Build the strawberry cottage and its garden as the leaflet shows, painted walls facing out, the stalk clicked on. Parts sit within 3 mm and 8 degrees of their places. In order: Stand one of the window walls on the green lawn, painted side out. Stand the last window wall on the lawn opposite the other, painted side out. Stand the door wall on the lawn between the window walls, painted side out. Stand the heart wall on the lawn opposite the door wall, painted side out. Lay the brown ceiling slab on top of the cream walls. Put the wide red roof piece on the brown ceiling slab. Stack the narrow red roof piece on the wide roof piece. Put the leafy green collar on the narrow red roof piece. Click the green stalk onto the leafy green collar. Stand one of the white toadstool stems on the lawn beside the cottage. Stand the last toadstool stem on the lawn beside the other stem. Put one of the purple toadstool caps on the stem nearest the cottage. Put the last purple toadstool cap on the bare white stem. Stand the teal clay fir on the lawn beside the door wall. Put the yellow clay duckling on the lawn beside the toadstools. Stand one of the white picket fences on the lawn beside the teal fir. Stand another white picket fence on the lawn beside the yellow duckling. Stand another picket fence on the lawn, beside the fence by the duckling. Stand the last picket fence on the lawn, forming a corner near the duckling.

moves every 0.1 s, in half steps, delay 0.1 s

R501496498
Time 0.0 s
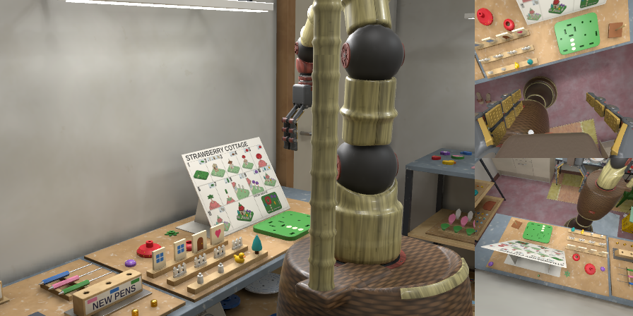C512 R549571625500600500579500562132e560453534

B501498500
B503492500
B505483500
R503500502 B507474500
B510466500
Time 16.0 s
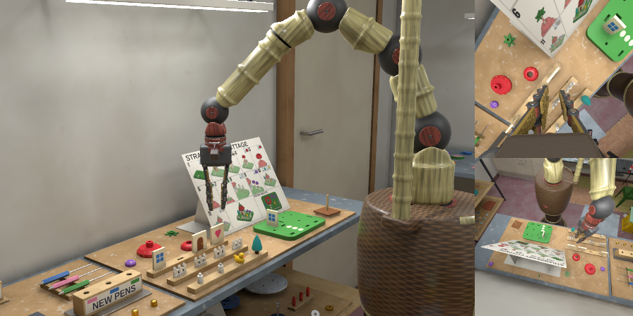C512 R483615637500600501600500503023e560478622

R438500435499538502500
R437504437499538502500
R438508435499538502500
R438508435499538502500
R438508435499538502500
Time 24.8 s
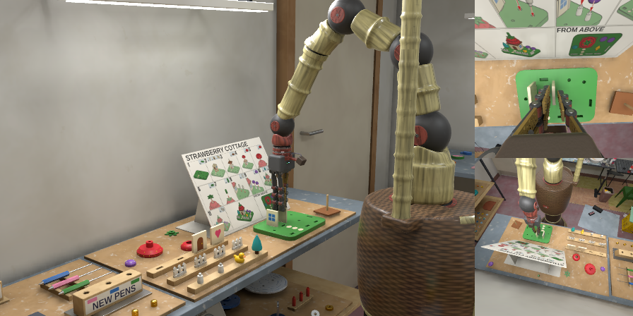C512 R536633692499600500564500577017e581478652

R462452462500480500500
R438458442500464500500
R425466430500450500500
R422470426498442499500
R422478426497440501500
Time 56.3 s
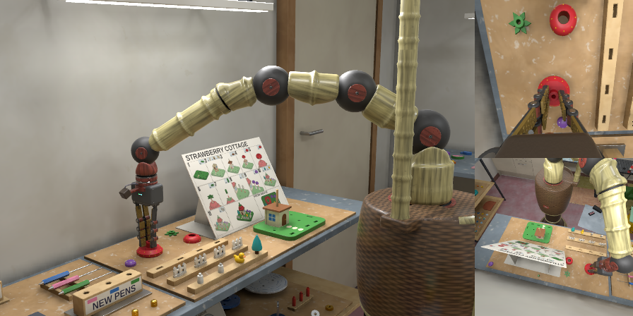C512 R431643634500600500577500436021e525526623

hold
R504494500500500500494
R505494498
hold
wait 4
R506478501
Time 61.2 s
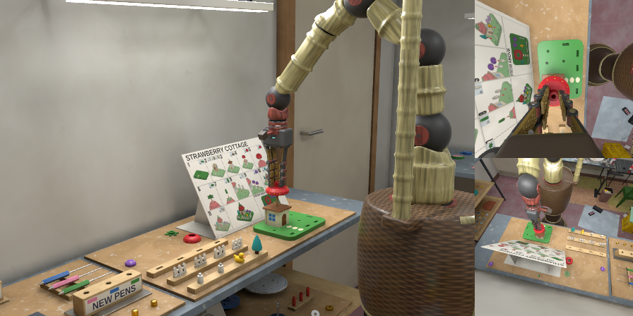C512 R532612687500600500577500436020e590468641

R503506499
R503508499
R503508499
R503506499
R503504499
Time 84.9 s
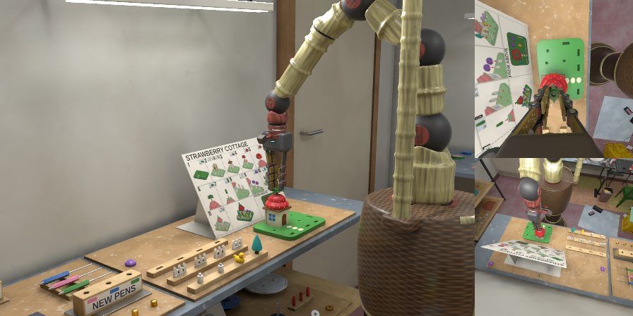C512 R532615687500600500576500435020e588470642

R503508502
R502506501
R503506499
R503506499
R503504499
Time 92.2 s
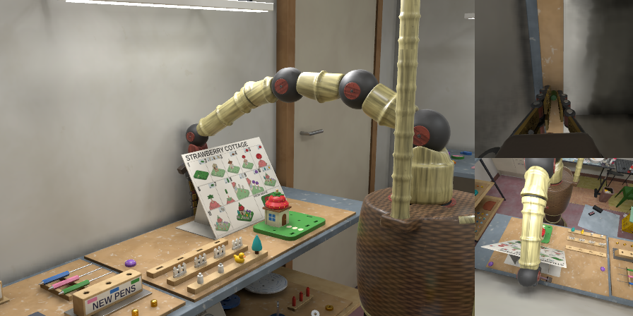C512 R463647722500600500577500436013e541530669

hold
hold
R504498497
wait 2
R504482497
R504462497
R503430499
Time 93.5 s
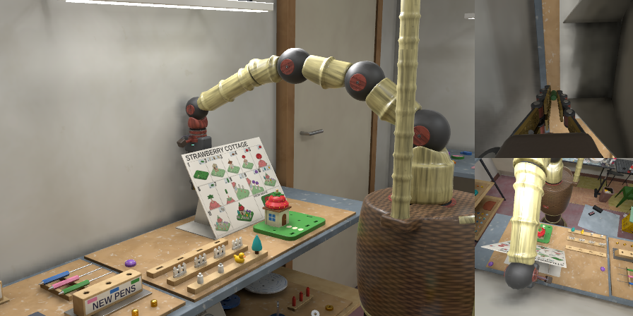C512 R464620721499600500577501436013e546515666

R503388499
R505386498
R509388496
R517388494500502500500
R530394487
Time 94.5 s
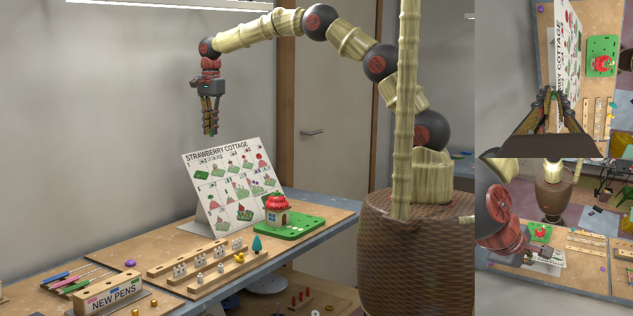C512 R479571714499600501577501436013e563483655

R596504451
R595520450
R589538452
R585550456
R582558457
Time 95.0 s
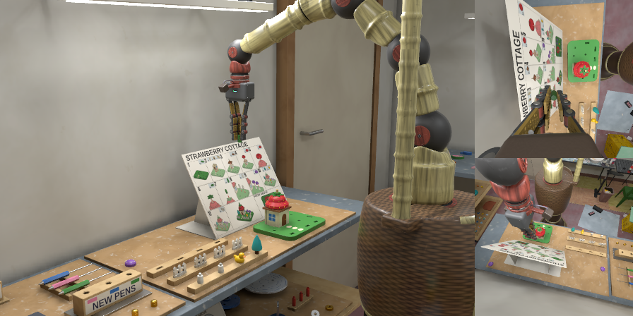C512 R503576701499600501577501436013e581468644

R583560459
R581560463
R578562464
R570570466
R561574470
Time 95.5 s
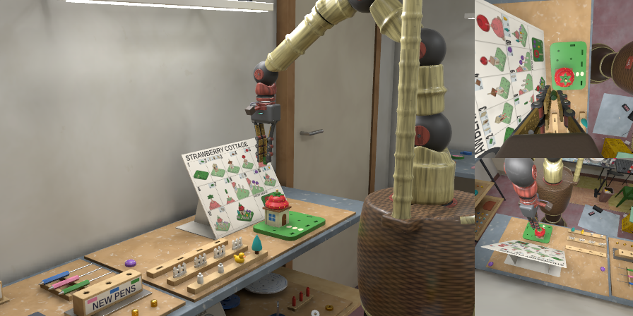C512 R524594690499600500576501436013e592464638

R544568479
R527558488
R515542494
R508528498
R504510500
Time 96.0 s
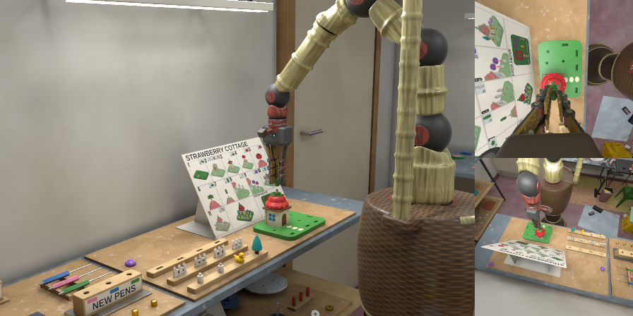C512 R532611687500600500577500436013e591467640

R503500499
hold
hold
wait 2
R502496501
hold
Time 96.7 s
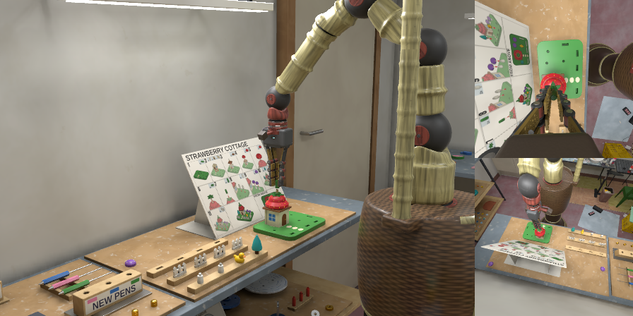C512 R532612687500600500577500436013e590468641

hold
R502498501
hold
hold
R504498500
R504502500
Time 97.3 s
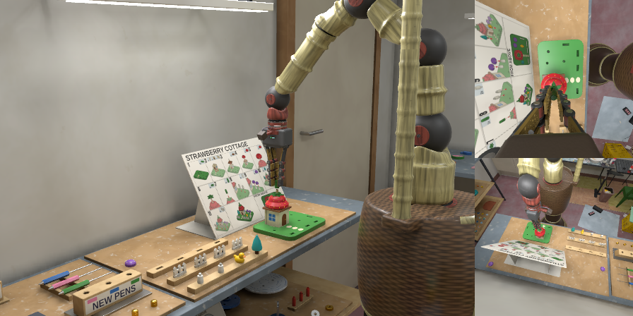C512 R532612687500600500577500436013e590468641

R504506500499498502500
R503508499
R503508499500500500500
R503496499500500500500
hold
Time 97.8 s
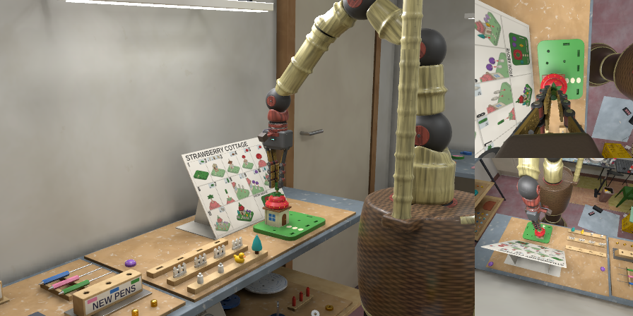C512 R532613687500600500577500436013e589469642

hold
hold
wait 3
R503500499
R503504499
R503506499
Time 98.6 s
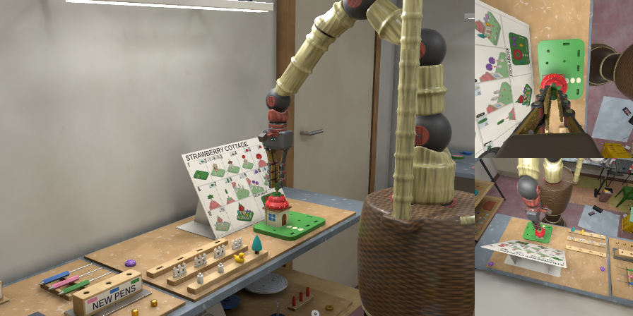C512 R532614687499600500577500436013e589469642

R503504499
R503504499
R503506499
hold
R503496499
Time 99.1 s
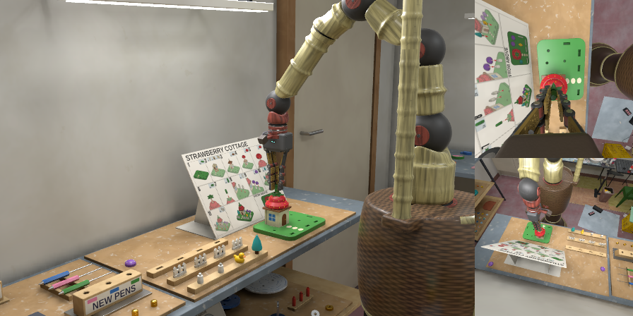C512 R532615687499600500577500436013e588470642

hold
hold
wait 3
R504500500
R504502500
R504504500
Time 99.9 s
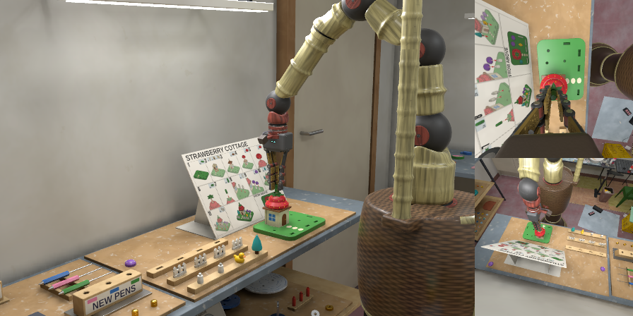C512 R532615687499600500577500436013e589470642

R503508499
R503510499
R503512499
hold
hold
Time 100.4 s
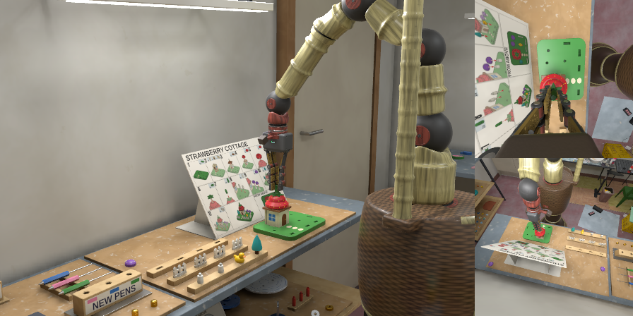C512 R532616687499600500577500436013e588470643

hold
hold
R505506498
R505502498
R505500498
hold
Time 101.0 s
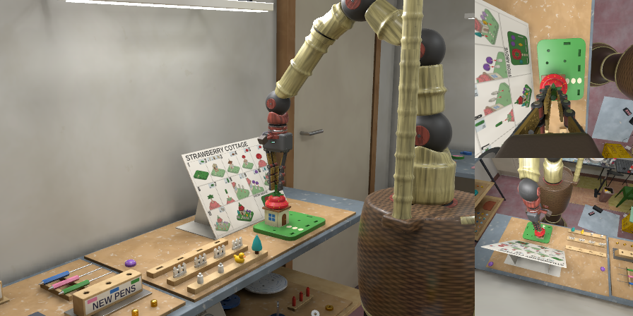C512 R532616687499600500577500436013e588470643

hold
R503496499
R503496499
hold
hold
R503496499500500500512
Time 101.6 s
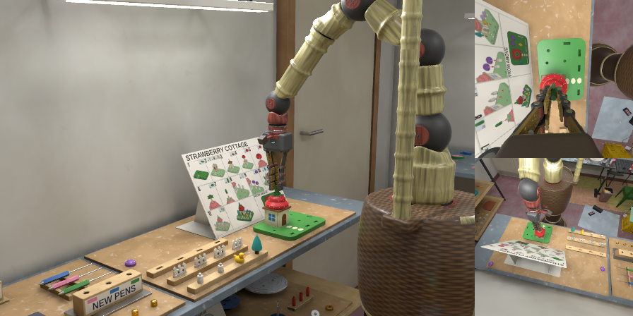C512 R532616687499600500577500436013e588470642

hold
R504498500
hold
hold
R503498499
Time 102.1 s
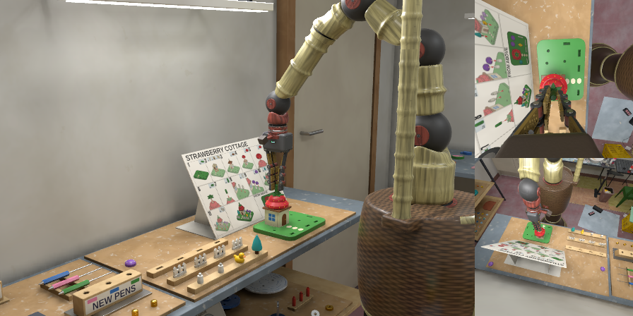C512 R532616687500600500577500436017e588470642

hold
hold
R503484499
R501468498500500500507
R499456493
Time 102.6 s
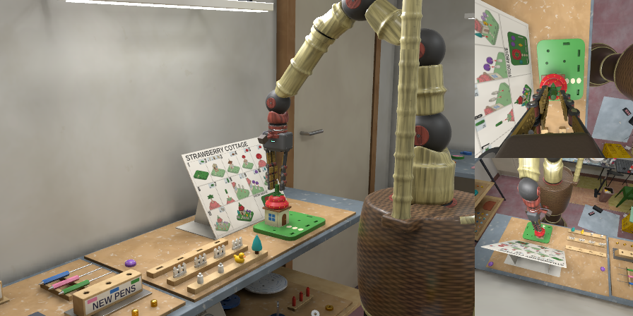C512 R532614687500600500577500436025e589470642

R495454481
R481462457
R468474431
R458488412
R455498404500500500500
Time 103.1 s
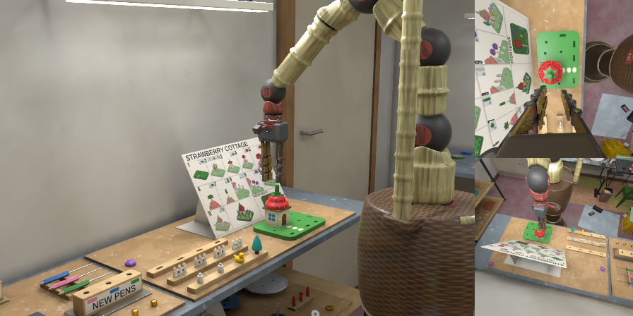C512 R526605676500600500577500436032e592465635

R455504401
R456508402
R458514403
R457520405
R457526405
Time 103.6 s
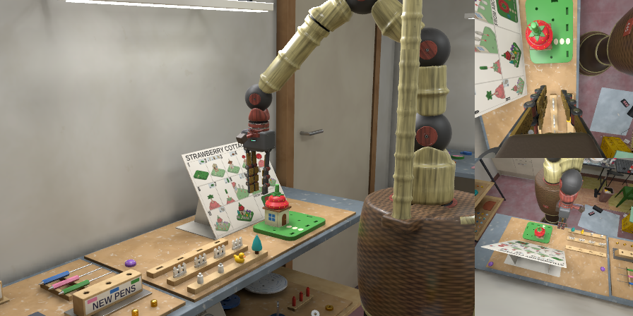C512 R514608649500600501577500436032e586466625

R458530403
R460532404
R459534406
R461534407
R459532406
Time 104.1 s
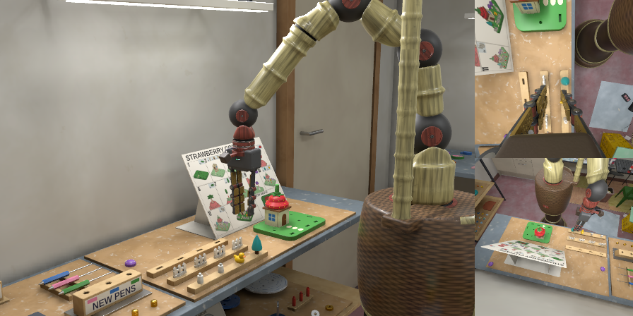C512 R502617624500600501577500436032e575471617

R459532406
R459532406
R460532408
R461532414
R469536432
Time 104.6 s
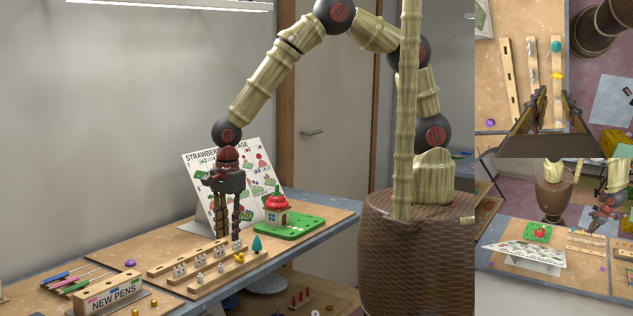C512 R490626599501600501577500436032e563480605

R479540452
R489534475
R498524492
R502510501
R503502502
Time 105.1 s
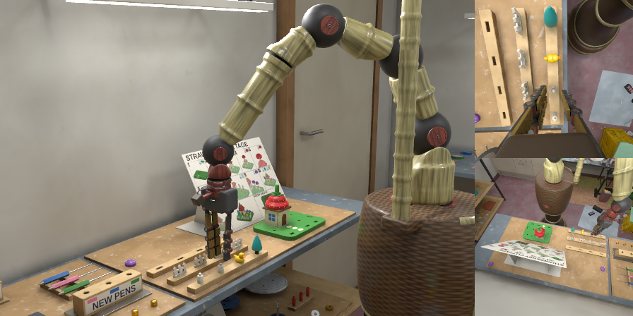C512 R486635590500600501577500436032e555487599

hold
hold
R503510499
R503524499
R503532499
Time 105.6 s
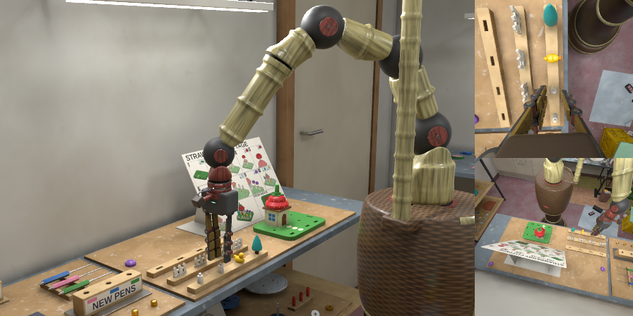C512 R486637590500600500577500436032e555488599

R502528501500500500479
R504522500
R503514499
hold
R503498499
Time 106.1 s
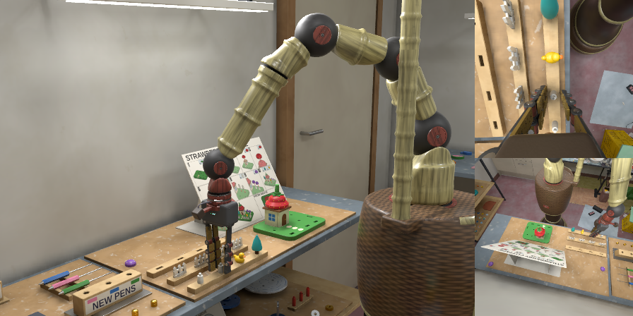C512 R486644590500600500577500436031e551493599

hold
hold
hold
R502496501
R502496501500500500495
hold
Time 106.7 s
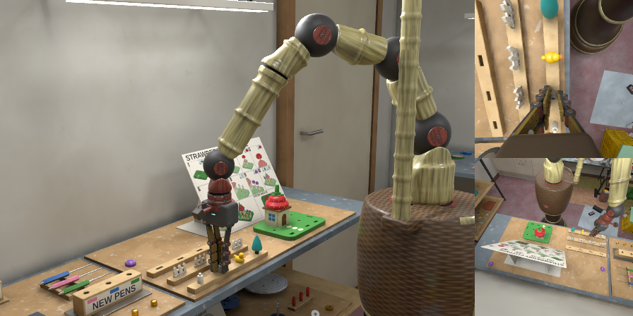C512 R486644590500600500577500436015e551493599

hold
R503482499
R503466502
R511450518
R520442539
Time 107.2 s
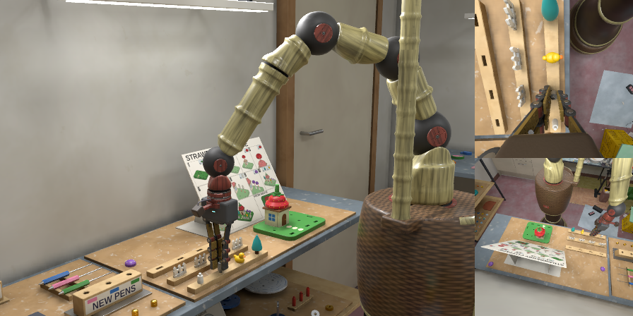C512 R486641590500600500577500436014e552491599

R528440564
R537446585
R540450596
R540452596
R540452596
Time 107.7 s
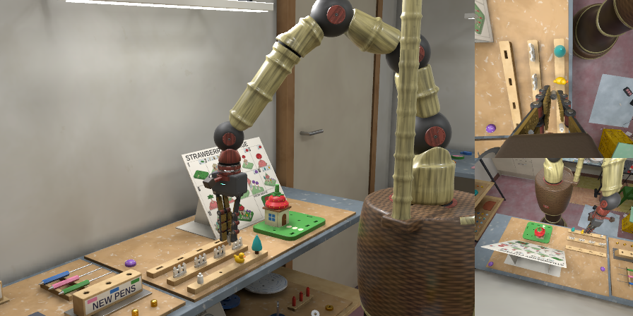C512 R493627608500600499577500436014e563480609

R542454597
R541454599
R541454599
R539454598
R539454598
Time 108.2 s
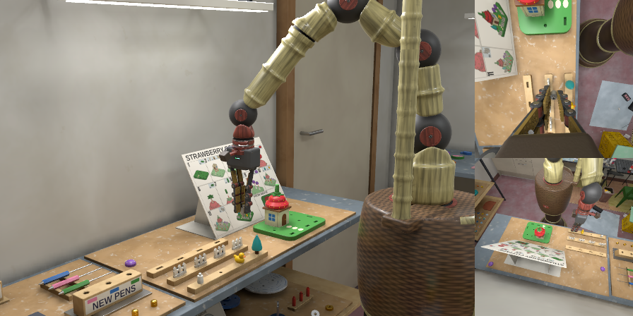C512 R504615634499600499577500436014e576471621

R537454601
R537456601
R539460602
R542464601
R546470602
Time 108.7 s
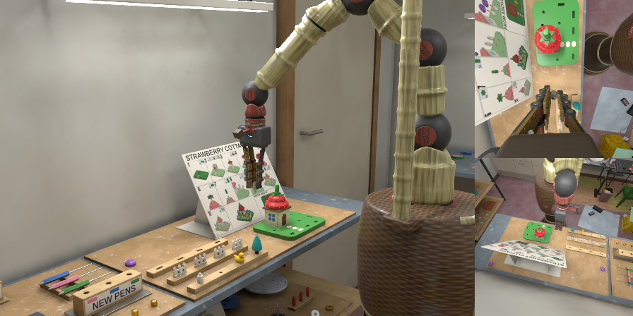C512 R513604661500600499577500436014e586466629

R551478600
R559490600
R563504595
R563526588
R560548577
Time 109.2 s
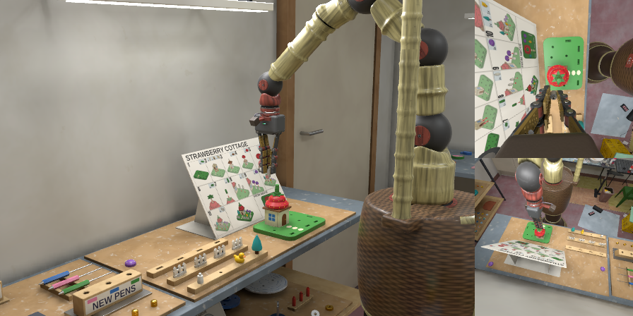C512 R527601688499600499577500436014e592465639

R549574560
R535594543
R523604529
R514604515502500501500
R509592508
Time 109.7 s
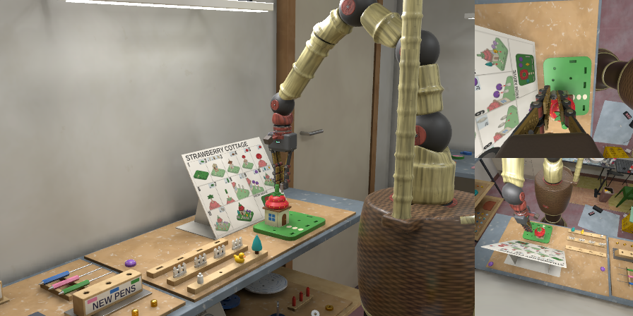C512 R538621703500600499577499436014e587475653

R505576503
R504552500
R504532497
R503514499
hold
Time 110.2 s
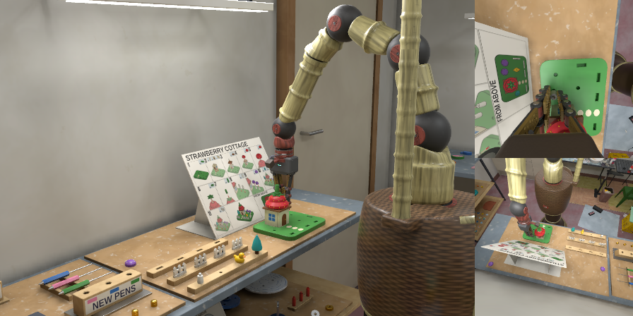C512 R539639704500600500577500436014e581485660

hold
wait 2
R501498498
R501500498
R500504500
R502506501
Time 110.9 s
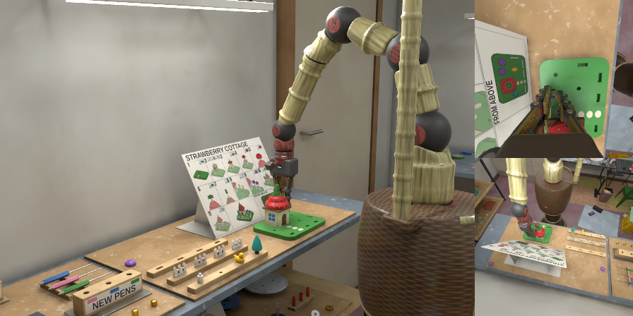C512 R539641704500600500577500436014e580485661

R503506499
R503506499
R503506499
R503506499
R503506499
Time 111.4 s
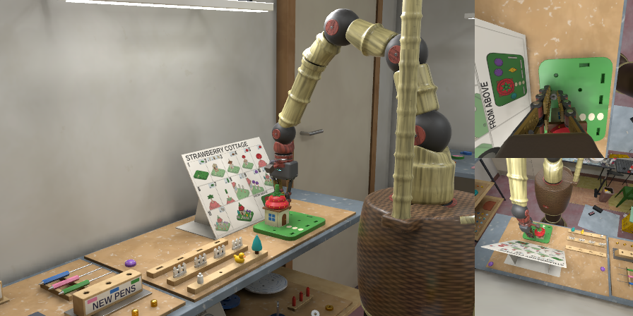C512 R539644704500600500577500436014e579487662

R503504499
hold
hold
R503498499500500500511
R503496499
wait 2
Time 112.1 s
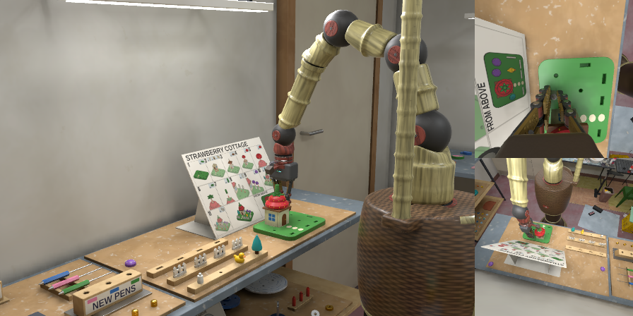C512 R539644704500600500577500436014e579488662

hold
hold
hold
hold
R503484499
R503468499500500500506
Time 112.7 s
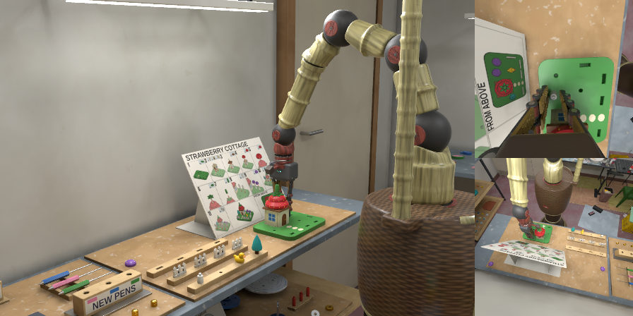C512 R539644704500600500577500436026e579488662

R502450501
R503438499
R500418496
R499400490
R495392481
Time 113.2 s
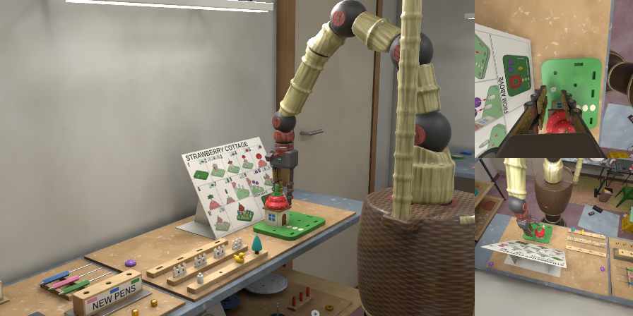C512 R539631704500600500577500436032e584479656

R494396467
R489410450
R483432433
R475458415
R468480402
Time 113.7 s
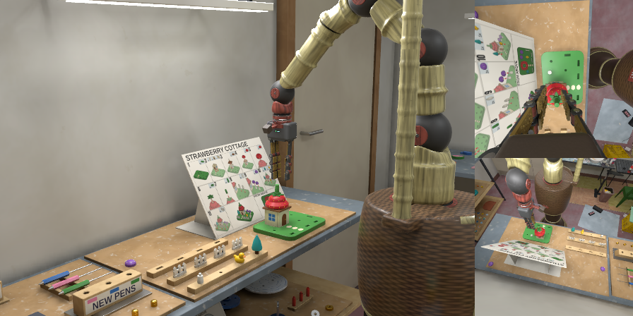C512 R536606693500600501577501436032e594466641

R464492397
R459498397
R458502399
R457508398
R454510398
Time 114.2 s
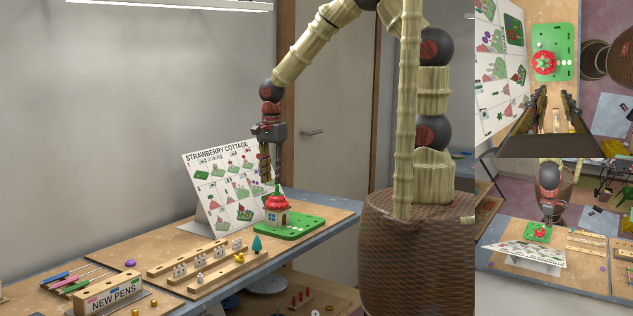C512 R525604666500600501577500436032e592464629

R453512400
R452514402
R451518404
R448518404
R448520404
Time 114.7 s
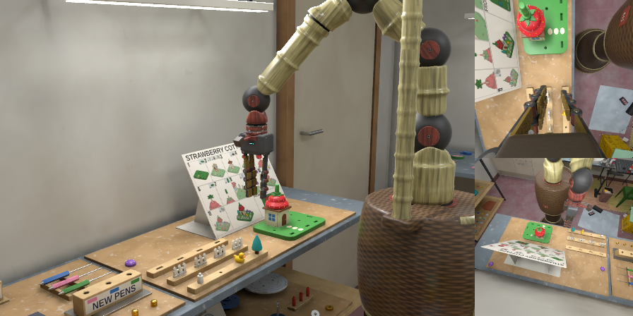C512 R512608639501600501577500436032e584466621

R448522404
R447524406
R447524406
R447526406
R446526408
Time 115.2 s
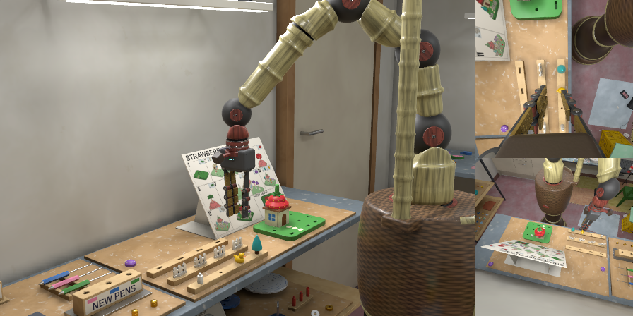C512 R497615614501600501577500436032e572472611

R446528408
R446528408
R446528408
R447530411
R451536415
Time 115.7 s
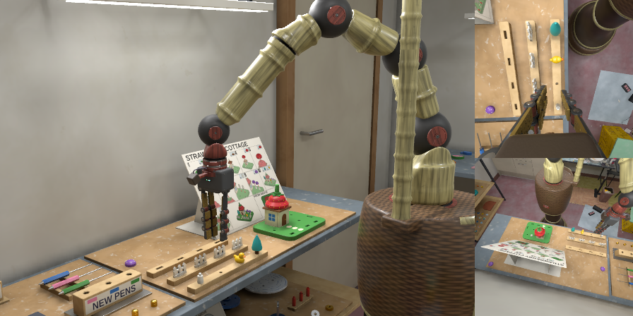C512 R482623589501600501577500436032e559482600

R464542434
R474544456
R488538480
R499526493
R503512499
